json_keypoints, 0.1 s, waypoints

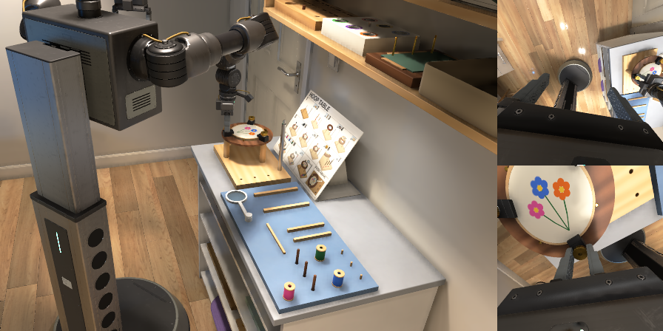R 533 -138 161, 0 -1 -100, -84 -54 0, 25. L 420 222 498, 0 0 -100, 42 -91 0, 110. Base. Camera -809 -1058 930, 74 45 -50, 54 -84 5
{"right": {"points": [533.5, -136.8, 281.2, 552.2, -125.5, 161.1, 514.7, -149.6, 161.2]}, "left": {"points": [420.2, 221.9, 618.5, 447.6, 162.9, 498.5, 392.7, 280.7, 498.4]}, "base": [0.0, 0.0, 0.000]}

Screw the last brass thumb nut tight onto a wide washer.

{"right": {"points": [534.3, -136.7, 280.7, 543.8, -136.6, 160.7, 523.9, -138.2, 160.8]}, "left": {"points": [419.9, 221.6, 618.6, 447.4, 162.6, 498.7, 392.5, 280.4, 498.6]}, "base": [0.3, -0.2, -0.001]}
